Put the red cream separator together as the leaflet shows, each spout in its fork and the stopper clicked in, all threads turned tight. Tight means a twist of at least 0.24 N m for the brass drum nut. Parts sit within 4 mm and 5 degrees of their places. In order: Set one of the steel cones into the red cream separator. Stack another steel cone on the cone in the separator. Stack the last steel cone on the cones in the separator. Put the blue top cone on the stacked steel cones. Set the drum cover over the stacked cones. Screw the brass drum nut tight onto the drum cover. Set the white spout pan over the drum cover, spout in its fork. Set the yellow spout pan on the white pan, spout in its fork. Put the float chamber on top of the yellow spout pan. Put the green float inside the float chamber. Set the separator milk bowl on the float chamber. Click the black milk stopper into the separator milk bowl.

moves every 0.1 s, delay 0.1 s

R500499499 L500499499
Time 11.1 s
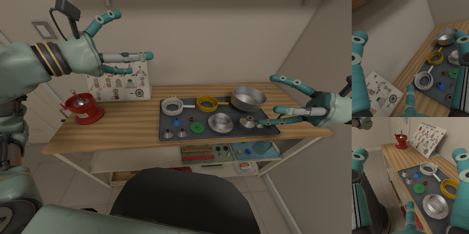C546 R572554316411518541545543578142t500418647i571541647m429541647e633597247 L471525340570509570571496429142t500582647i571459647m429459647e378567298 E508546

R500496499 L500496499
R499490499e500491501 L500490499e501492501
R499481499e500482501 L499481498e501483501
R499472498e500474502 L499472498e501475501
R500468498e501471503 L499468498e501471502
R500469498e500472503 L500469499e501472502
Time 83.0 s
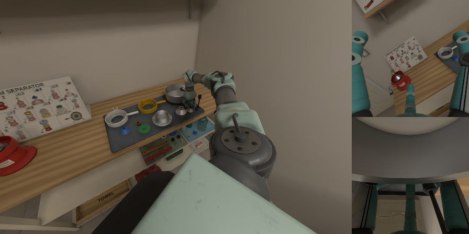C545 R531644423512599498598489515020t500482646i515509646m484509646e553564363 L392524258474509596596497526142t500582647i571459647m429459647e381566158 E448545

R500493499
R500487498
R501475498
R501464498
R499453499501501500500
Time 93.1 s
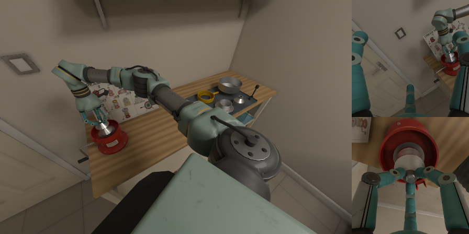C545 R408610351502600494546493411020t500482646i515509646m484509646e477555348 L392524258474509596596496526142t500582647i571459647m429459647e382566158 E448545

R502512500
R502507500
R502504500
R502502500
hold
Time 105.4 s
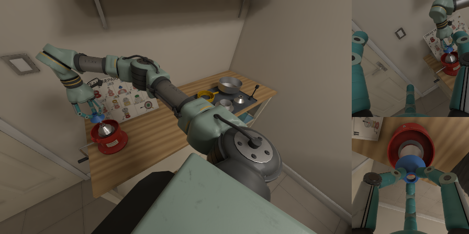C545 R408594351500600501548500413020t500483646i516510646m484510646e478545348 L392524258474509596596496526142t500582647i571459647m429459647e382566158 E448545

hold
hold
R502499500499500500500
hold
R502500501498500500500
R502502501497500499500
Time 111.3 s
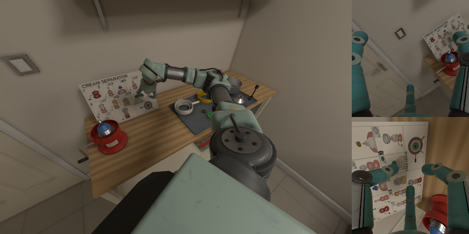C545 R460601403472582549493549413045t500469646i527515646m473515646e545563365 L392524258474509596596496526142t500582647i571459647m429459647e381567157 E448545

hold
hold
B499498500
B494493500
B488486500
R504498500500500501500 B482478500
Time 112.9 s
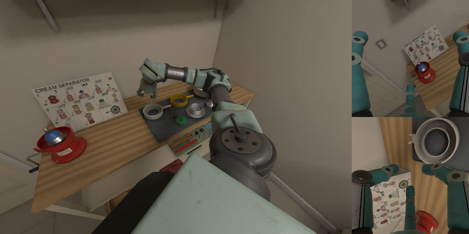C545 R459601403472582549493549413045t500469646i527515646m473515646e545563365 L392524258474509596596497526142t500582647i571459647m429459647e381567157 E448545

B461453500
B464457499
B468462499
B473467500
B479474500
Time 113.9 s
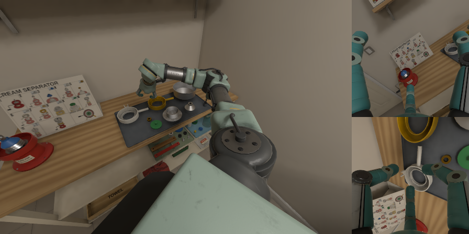C545 R459601403472582549493549413045t500469646i527515646m473515646e544563365 L391524258474509596596496526142t500582647i571459647m429459647e381567157 E448545

hold
hold
hold
hold
hold
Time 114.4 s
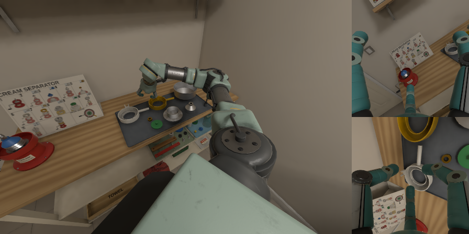C545 R459601403472582549493549413045t500469646i527515646m473515646e545563365 L392524258474509596596497526142t500582647i571459647m429459647e381566157 E448545

hold
hold
hold
hold
R508499502500501500500
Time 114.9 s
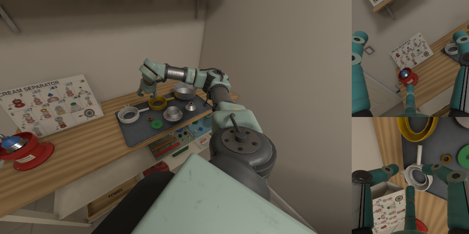C545 R459601403472582549493549413045t500469646i527515646m473515646e545563365 L392524258474509596596496526142t500582647i571459647m429459647e381567157 E448545

R516500507499503500500
R529501513498506499500
R542503519496509498500
R556505523494512497500
R566508526491514496500
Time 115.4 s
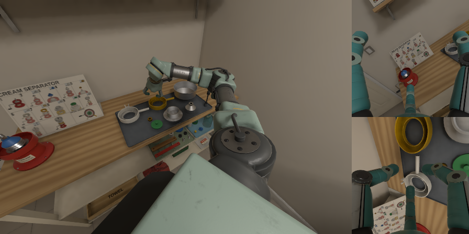C545 R473602409478585548485546412045t500469646i527515646m473515646e554561364 L392524258474509596596496526142t500582647i571459647m429459647e381567157 E448545

R571511525488515496500
R573514523485515495500
R573517519483515495500
R573519515480515495500
R572522511478514496500
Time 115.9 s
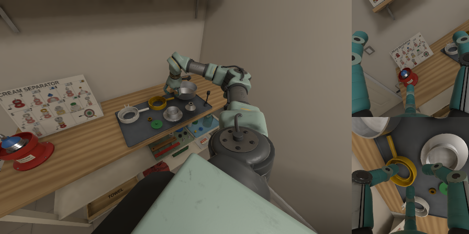C545 R508611419495596527465524409045t500469646i527515646m473515646e566559360 L392524258474509596596497526142t500582647i571459647m429459647e381567157 E448545

R569524508478513497500
R559525505480512498500
R548523502483510498500
R531519500488506499500
R518514499493503499500
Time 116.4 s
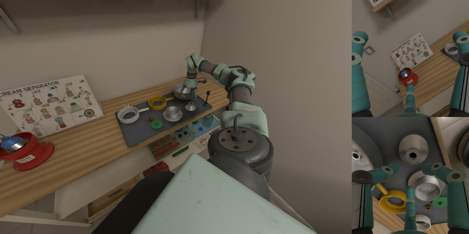C545 R529621420499600503453502412045t500469646i527515646m473515646e567559359 L392524258474509596596497526142t500582647i571459647m429459647e381567157 E448545

R508507499
hold
hold
hold
R500503498
R500508498500501500500
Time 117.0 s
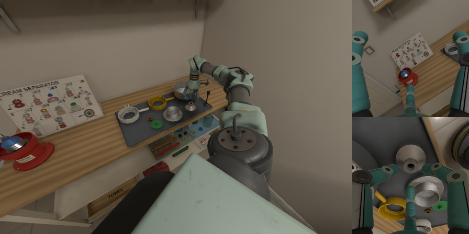C545 R531623420500600500452500412045t500469646i527515646m473515646e567560359 L392524258474509596596497526142t500582647i571459647m429459647e381567157 E448545

R500514498
R500519498
R501521498501501500500
R501520498
R501514498
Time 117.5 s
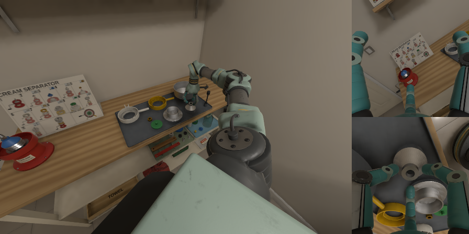C545 R531632420500600500451500413045t500469646i527515646m473515646e566563359 L392524258474509596596497526142t500582647i571459647m429459647e381567157 E448545

R500508498
hold
R500500499
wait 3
Rt500505500i497498500m504498500
hold
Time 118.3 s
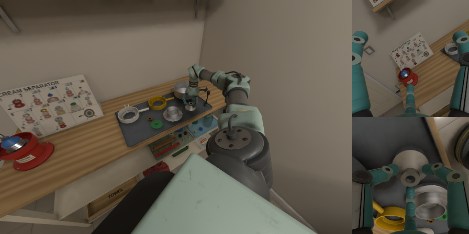C545 R531634420500600500451500413043t500470646i526515646m474515646e566564359 L392524258474509596596497526142t500582647i571459647m429459647e381567157 E448545

Rt500505500m504498500
Rt500504500i497498500m504498500
Rt500504500i497498500m504498500
Rt500504500i497498500m504498500
Rt500505500i497498501m499500500
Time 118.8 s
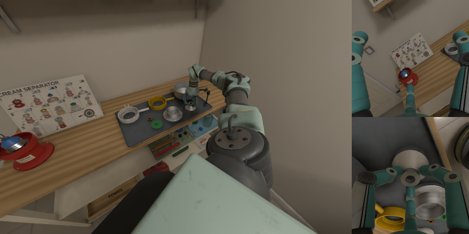C545 R531634420500600500451500413032t500477646i522512646m479512647e566564359 L392524258474509596596497526142t500582647i571459647m429459647e381567157 E448545

Rt500499500i497498501m499500500
Ri496498500
Rt500508497i491495496m512493496
Rt500516494i484491491m519489491
hold
R500495498t500515493i482490489m519489489
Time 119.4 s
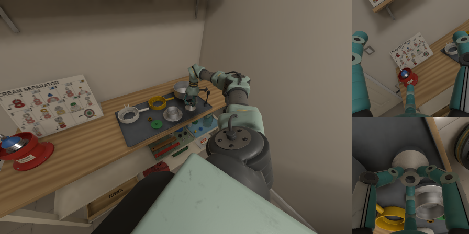C545 R531634420500600500451500413027t500479646i519511646m480512647e566564359 L392524258474509596596497526142t500582647i571459647m429459647e381567157 E448545

R499490498t500515493m520488489
R495480498502499500500t500516493i481490490
R487470498505498500500m521488489
R476459496510495500500t500516492i481489489m521487488
R465451495514493501500t500518491i478488487m524486486
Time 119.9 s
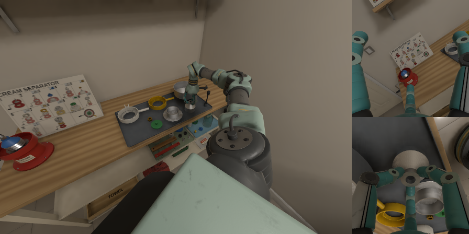C545 R528628420500600504452503412027t500480646i518511646m480512646e568561359 L392524258474509596596497526142t500582647i571459647m429459647e381567157 E448545

R455446493517491501500t500520490i476486485m526484484
R449446491518490502500i475486484
R444448488518489503500
R441450487518488504500t500520489
R440453484517488504500
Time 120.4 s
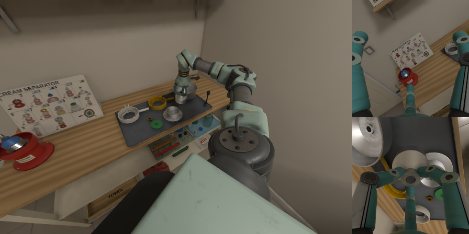C545 R505604417494595531466527410026t500480646i518511646m480512646e566557360 L392524258474509596596496526142t500582647i571459647m429459647e381567157 E448545

R438456482516487504500
R437461478514487504500
R436465475512486504500
R438472473510486504500e465497509
R443478474507487504500e465496508
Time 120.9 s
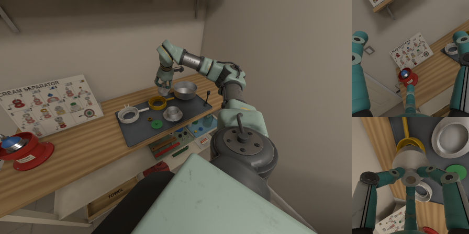C545 R480588410482587547480543412026t500480646i518511646m480512646e554556364 L392524258474509596596496526142t500582647i571459647m429459647e381567157 E448545

R454484477505490503500
R467490482503493502500
R480494488502495501500
R491496494t500520490i475486485m527484483
hold
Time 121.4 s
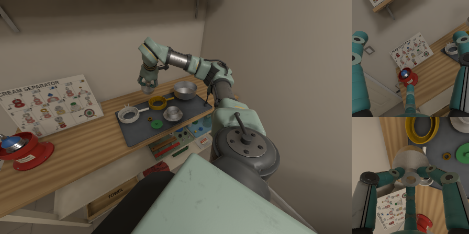C545 R463583403474583549490548413026t500480646i518511646m480512646e545555366 L392524258474509596596496526142t500582647i571459647m429459647e381566157 E448545

hold
hold
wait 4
R502499499
hold
R501498499
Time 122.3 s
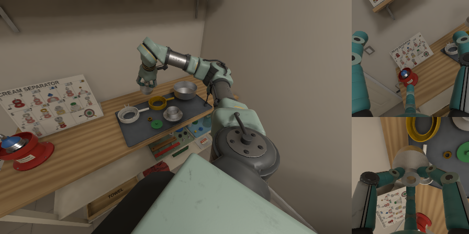C545 R463583403473583549491548413026t500481646i518511646m481512646e545555366 L392524258474509596596496526142t500582647i571459647m429459647e381566157 E448545

hold
hold
B501502500
B505507500
B511514500
B517521500
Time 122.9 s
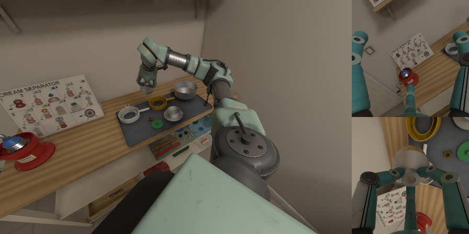C545 R462583403473583549490548413026t500481646i518511646m481512646e543555365 L391524258474509596596497526142t500582647i571459647m429459647e379567157 E448545

B522529501
B527536501
B532541501
B535545501
B538549501
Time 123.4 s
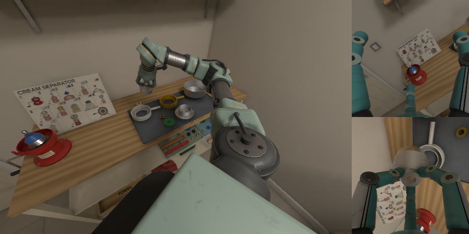C545 R462583403473583549491548413026t500481646i518511646m481512646e547555366 L391524258474509596596496526142t500582647i571459647m429459647e384567158 E448545

B540553500
Ri475487485m527485483 B542555500
B542556501
B542555502
B542554501
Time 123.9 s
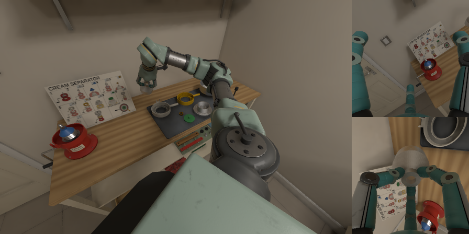C545 R462583403473583549491549413026t500481646i518511646m481513646e545555366 L392524258474509596596496526142t500582647i571459647m429459647e382566158 E448545

B540551501
B537548501
B534544501
B530539500
B525533500
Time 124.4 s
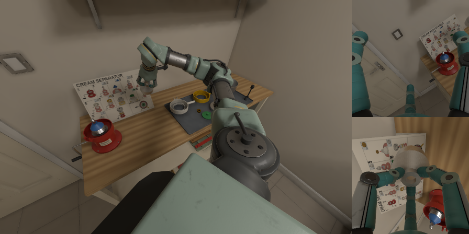C545 R463583402473583549491549413026t500481646i518511646m481513646e546555366 L392525258474509596596496526142t500582647i571459647m429459647e382566157 E448545

B520526500
B515519501
B509512500
hold
hold
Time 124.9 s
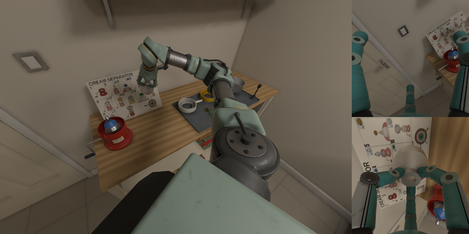C545 R463583403474583549491549413026t500481646i518511646m481513646e547555366 L393525258474509596596496526142t500582647i571459647m429459647e383566158 E448545

hold
hold
Rt501519490i475488485m528484482
hold
hold
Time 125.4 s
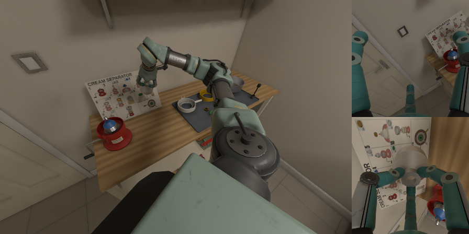C545 R462583403473583549491548413026t500481646i518511646m481512646e545555366 L392524258474509596596496526142t500582647i571459647m429459647e381566157 E448545

hold
hold
R502498499
hold
hold
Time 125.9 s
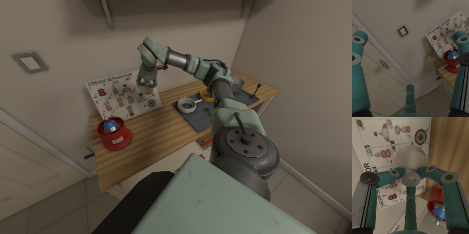C545 R462583403473583549491548413026t500481646i518511646m481512646e545555366 L392524258474509596596497526142t500582647i571459647m429459647e381566157 E448545

R494498495500499500500
R487498490499497499500
R475497482498494499500
R465496475497491498500
R454495467495488496500
R447495461492486494500
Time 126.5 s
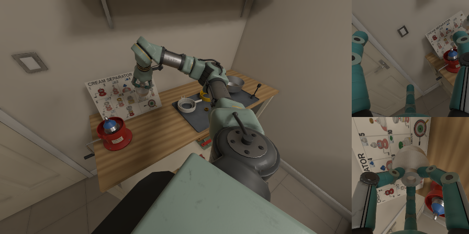C545 R453583396471585545498546411026t500481646i518511646m481512646e535554366 L392524258474509596596497526142t500582647i571459647m429459647e381566157 E448545

R444494455489485491500
R445493452488484489500
R447491449486484487500
R450491448485485485500
R454493449484486483500
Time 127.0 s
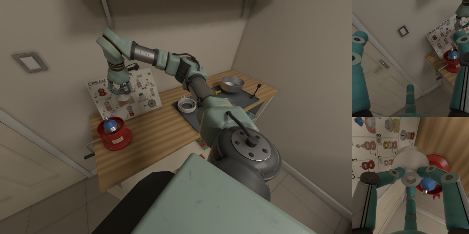C545 R429581376477595522525528407026t500481646i518511646m481512646e506546362 L392524258474509596596496526142t500582647i571459647m429459647e381566157 E448545

R459497451485487483500
R468502460487489485500
R478506470491492489500
R488509482494495494500
R496509491497498497500t501519490i475489485
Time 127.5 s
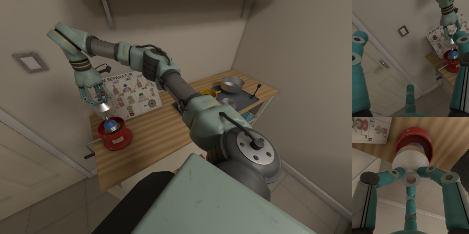C545 R414582358498600500544501410026t500481646i518511646m481512646e484539351 L392524258474509596596496526142t500582647i571459647m429459647e382566158 E448545

R500507498t501519490
R502503500t501519490
Rt501519491
Rt501519491
Rt501519491
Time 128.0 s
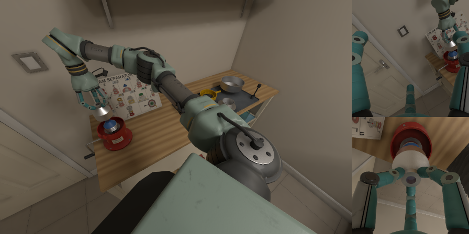C545 R413585357500600499545499411026t500481646i518512646m481512646e482540350 L392524258474509596596496526142t500582647i571459647m429459647e382566157 E448545

Rt501519491
Rt501519490i475488485
Rt501519490
R503498501t501519490
Rt501519490
Rt501519490
Rt501519490
Rt501519490
Rt501519490
R502500499t501519490
R502502499t501519490
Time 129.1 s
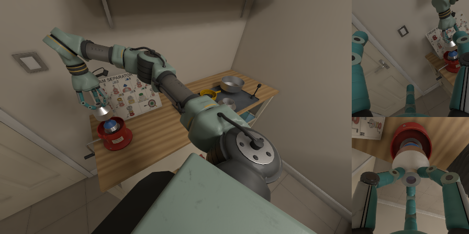C545 R414585357500600499545499411026t500481646i518512646m481512646e483540351 L392524258474509596596496526142t500582647i571459647m429459647e382566157 E448545

R502507499t501519490
R502512500t501519490
R503520500t501519490
R502527500t501519490
R502532499t501519490
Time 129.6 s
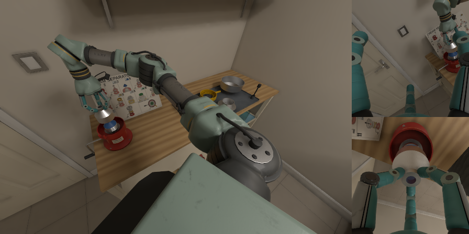C545 R414592357500600499545499411026t500481646i518512646m481512646e484545352 L392524258474509596596496526142t500582647i571459647m429459647e382566157 E448545

R502533499499500501500t501519490
R502531500t501519490
R502528500t501519490e498525499
R502523500500500500500t501519490
R502517499t501519490
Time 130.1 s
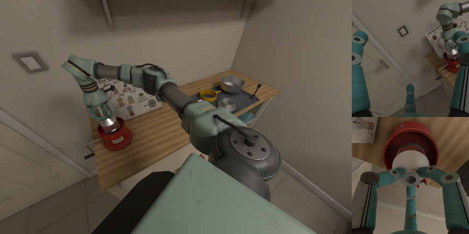C545 R414607357499600498545498411026t500481646i518512646m481512646e484556352 L392525258474509596596496526142t500582647i571459647m429459647e382567157 E448545

R502511499t501519490
R501506499t501519490
Rt501519490
R502500500t501519490i475487485
R502499500t501519491m528485482
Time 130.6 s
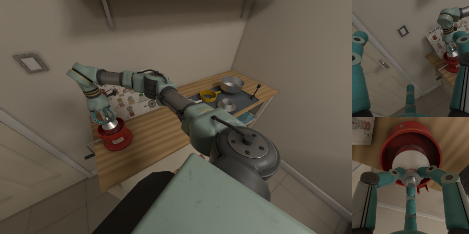C545 R414610357499600498545499411026t500481646i518512646m481513646e484559352 L392525258474509596596496526142t500582647i571459647m429459647e382567157 E448545

Rt501519491i475488486
Rt501519491
Rt501519490
Rt501510495i487494494m515492492
Rt500499500i499500500m500499500
Rt500498500i501501500m499500500
Rt500497500i502501500m498501500
Rt500497500i503502500m498502500
Rt500492500i506503500m494503500
hold
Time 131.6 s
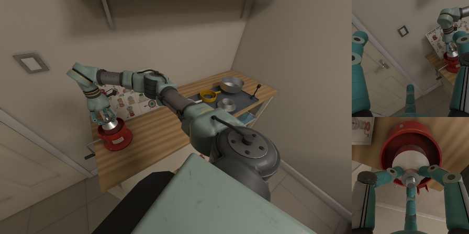C545 R414610357499600498545499411040t500473646i524515646m475516647e484559352 L392525258474509596596496526142t500582647i571459647m429459647e382567157 E448545

Rt500495500m497501500
Ri502500500
Rt500499501m500499500
Ri501500500
R501498500
R501495500
R502490500
R502481500
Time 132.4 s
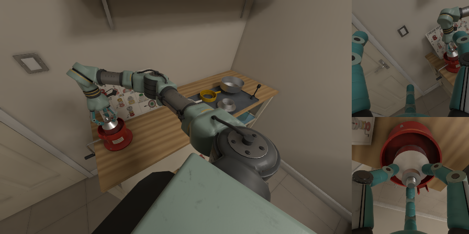C545 R414609357499600498545499411045t500469647i527515647m473516647e484558352 L392525258474509596596496526142t500582647i571459647m429459647e382567157 E448545

R503472501
R506467505502499502500
R512469513504498504500
R520479525508496508500
R529493537511494511500
